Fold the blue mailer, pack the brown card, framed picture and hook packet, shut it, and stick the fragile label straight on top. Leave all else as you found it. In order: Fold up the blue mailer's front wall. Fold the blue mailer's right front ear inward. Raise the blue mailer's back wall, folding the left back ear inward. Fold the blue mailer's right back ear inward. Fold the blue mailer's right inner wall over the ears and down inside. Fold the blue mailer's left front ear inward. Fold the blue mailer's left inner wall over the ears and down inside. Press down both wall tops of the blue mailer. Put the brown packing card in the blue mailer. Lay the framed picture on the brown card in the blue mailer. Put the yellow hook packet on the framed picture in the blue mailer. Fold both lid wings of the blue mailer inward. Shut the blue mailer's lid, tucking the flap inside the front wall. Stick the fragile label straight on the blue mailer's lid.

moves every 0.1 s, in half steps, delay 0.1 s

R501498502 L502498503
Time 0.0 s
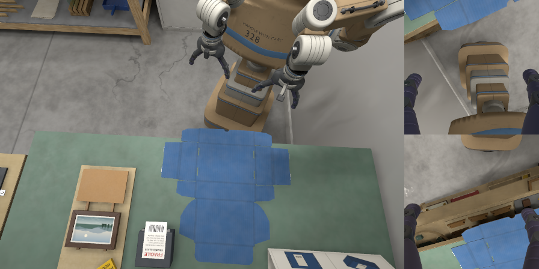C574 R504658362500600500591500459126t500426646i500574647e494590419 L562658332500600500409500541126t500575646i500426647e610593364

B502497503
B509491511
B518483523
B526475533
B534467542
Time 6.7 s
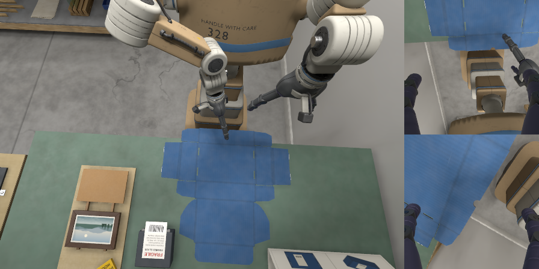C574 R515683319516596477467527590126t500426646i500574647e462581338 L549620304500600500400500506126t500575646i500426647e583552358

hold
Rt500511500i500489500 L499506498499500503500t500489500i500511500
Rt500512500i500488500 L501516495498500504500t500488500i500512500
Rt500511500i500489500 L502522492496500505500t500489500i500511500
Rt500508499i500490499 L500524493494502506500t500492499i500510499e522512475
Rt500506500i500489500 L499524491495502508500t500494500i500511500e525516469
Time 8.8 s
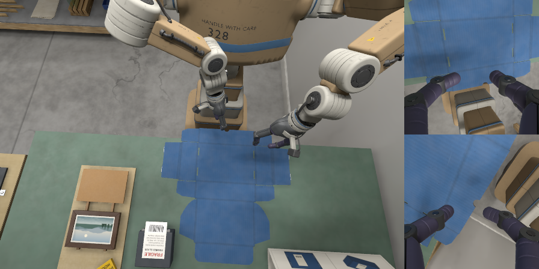C574 R515683319516596477466527590033t500471645i500520645e462581338 L548655288473595485404475512033t500530645i500480645e608570337

L499532487495500508500
L498528489495502508500
L499524491495502508500
Ri500502500 L500518493496500505500
L500512496498500504500
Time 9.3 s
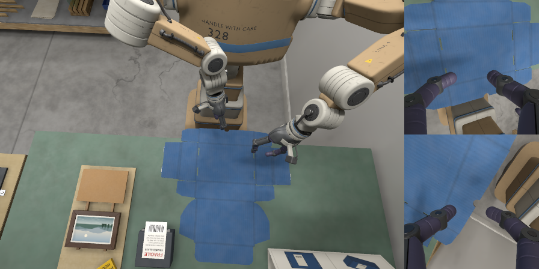C574 R515683319516596477466527590038t500472646i500527647e462581338 L548663284466592481406468514039t500528646i500473647e612578333

L500512496498500504500e508522490
L498510497498500504500e510524489
L498510497498500504500e508522490
L501510497497500502500e505518492
L501510497497500502500
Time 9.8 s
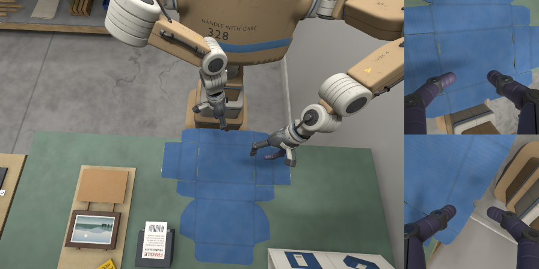C574 R515683319516596477466527590039t500472646i500528647e462581338 L548667282463591479407466515039t500528646i500472647e614582331

L499508498498500504500
L498508497
L499506498
hold
hold
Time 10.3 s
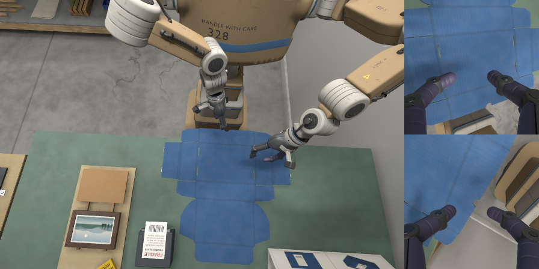C574 R515683319516596477466527590039t500472646i500528647e462581338 L548670281461590478408464515039t500528646i500472647e616585330

hold
hold
L498496504
L496494505
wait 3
R501508502499500498500 L479518496505494504500
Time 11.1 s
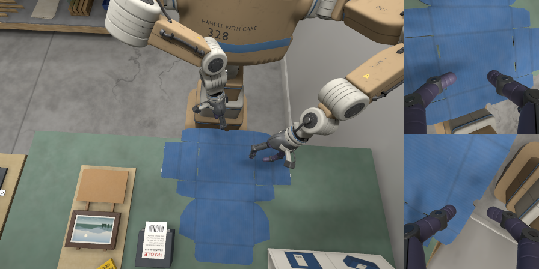C574 R515683319516596477466527590039t500472646i500528647e462581338 L548670281461589478408464515039t500528646i500472647e616585330

R503520501 L458542488510486508500
R504528500499500498500 L439562480516478511500
R504528500 L431568478517474513500
R505528501497500499500 L427572478518474515500
R504528502496500498500 L429574479518474515500
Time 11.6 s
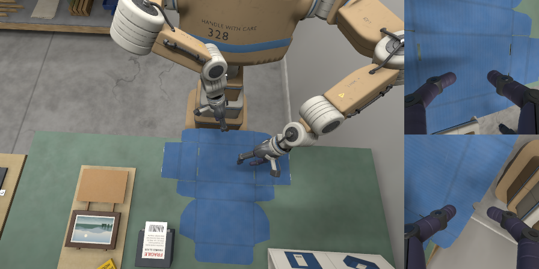C574 R516689318517596477466528590039t500472646i500528647e463585336 L537681277458589482410457498039t500528646i500472647e606596324

R504526502 L439568483516476511500
R504524502 L447562485512478509500
R505520501497498499500 L467550492507486508500
R504516502 L487538498
R503512501 L498530501
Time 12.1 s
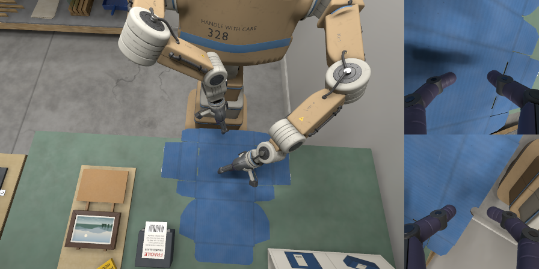C574 R518696318518595475466530589039t500472646i500528647e466591334 L522699273452587486417450475039t500528646i500472647e590614322

R501510502 L501526502
R501506502 L501514502
L499508503
Li500494502
Li500493503
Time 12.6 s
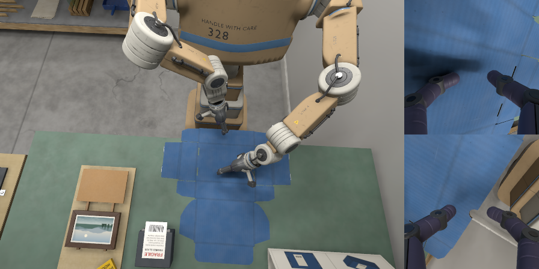C574 R518699318518595474466531589039t500472646i500528647e466594334 L522704272452587485417450475035t500528646i500477645e589618322

Li500492503
Li500490504
R498512504491502496500
R496536505479502492500 Li500489504
R495544503468504486500e490574483 Li500488504
R495530491465504484500e478580483 Li500487504
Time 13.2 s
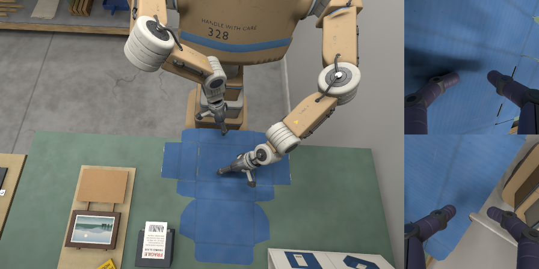C574 R518702318520592468468537587039t500472646i500528647e467597333 L522704272452587485417450475035t500528646i500477645e589618322

R493508488468502486500e481554488 Li500486504
R494486494476502491500e495520496 Li500485504
R496472498480502493500
R497466499482502492500 Li500484503
R496464498484502493500i500496499 Li500483503
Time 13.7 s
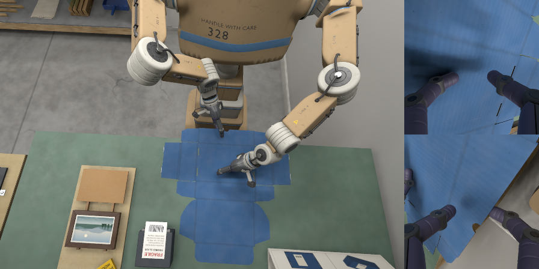C574 R517703316528579446474560575043t500472646i500531647e465608331 L522703272452587485417450475036t500528646i500476646e589618322

R499462494484502493500i500493499
R497460488485502495500i500491499 Li500481503
R498458480486502497500i500489498 Li500480503
R498458469488500496500i500486498 Li500479503
R498462462488500496500i500484497 Li500478503
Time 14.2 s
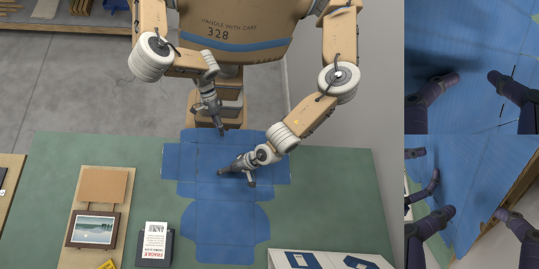C574 R516694313531570436479571567048t500472646i500536648e466604331 L522703272452587485417450475035t500528646i500477646e589618322

R496468454489500497500i500483497e463480501 Li500477503
R497476444492498498500i500483497 Li500476503
R498490443501488502500i500485497e415500502 Li500475503
R502500445513472506500i500487497e392514506 Li500475503
R505506450520458514500i500487497e410514509 Li500474503
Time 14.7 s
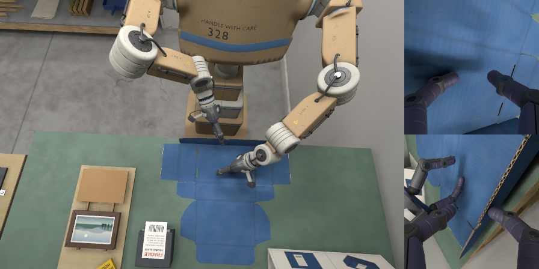C574 R516689301534566433478574563040t500472646i500528647e454601331 L521703272452586485417450476036t500528646i500476646e588618322

R508510458522454517500e464500505 Li500474503
R512512465517456525500i500492499 L505510509i500474503
R512512474508460533500i500496500 Li500474503
R512516477504462537500i500498500e557498494 Li500473503
R509524476506462538500i500500501e561512494
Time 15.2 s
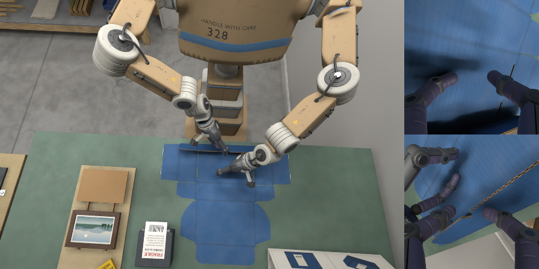C574 R517693292538583459442556559032t500472646i500520645e448600332 L521703272452586485417450476037t500528646i500474646e589618322

R506520478507472528500i500501501 Li500472502
R504510484503486512500i500504502 Li500472502
R501508490i500506503
Ri500508503 Li500472502
Ri500509504
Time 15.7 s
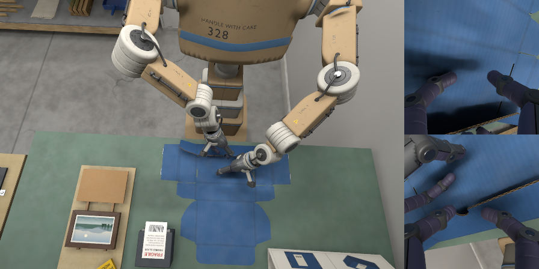C574 R518696289529591470422541548031t500472646i500520644e458601331 L521703272452586485417449476038t500528646i500474647e588618322

Ri500511504
R486502504497488507500i500512505e490506499 Li500471501
R461494521496466516500i500514505e469492502
R436490538497452523500i500516505e460472507
R425492549498450524500i500515504e455466510
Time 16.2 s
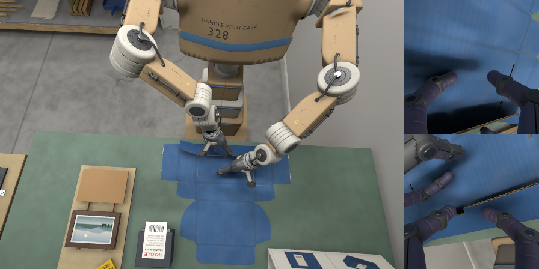C574 R515695291527592471416537540034t500472646i500522646e455600332 L521703272452586485417449476038t500528646i500474646e588618322

R421496554498456524500i500510502e448482510 Li500470502
R419502555499462522500e441496510
R414510551500470519500i500503500e434506511
R414520544501482513500i500500499e431516513 Li500470501
R414528540502490508500i500497498e426532516
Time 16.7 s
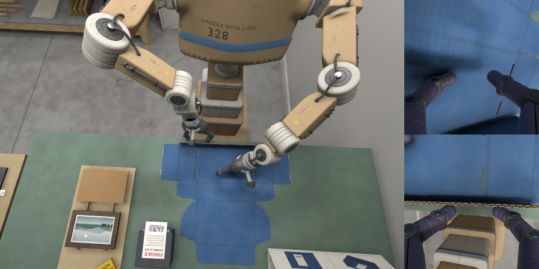C574 R494695304517596477402519505047t500472646i500536649e441595335 L521703272452586485417449476039t500528646i500473646e589618322

R412532536501494506500t500501500i500495498e420536522
R428522515t500505499i500489497e430538523
R451504480t500499500i500495499 Li500470502
R477490453501500502500t500503499i500493498
R503482438t500497500i500501500
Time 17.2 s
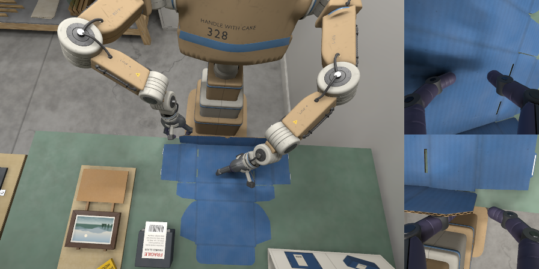C574 R474702308514597479401515501037t500474646i500527646e423603340 L521703272452586485417450476040t500528646i500472646e589618322

R525480441
R542480445t500497501i500502501
R555484460500500500500t500497501
R566490474503500501500
R571496495507500500500
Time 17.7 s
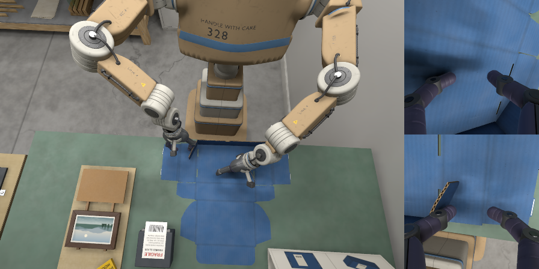C574 R480698294514597480401514500039t500472646i500528646e432602336 L521703272452586485417450476040t500528646i500472646e589618322

R571500514510500501500
R565504527512500500500
R549508536509500499500
R523502519t500499500
R491492482496500500500
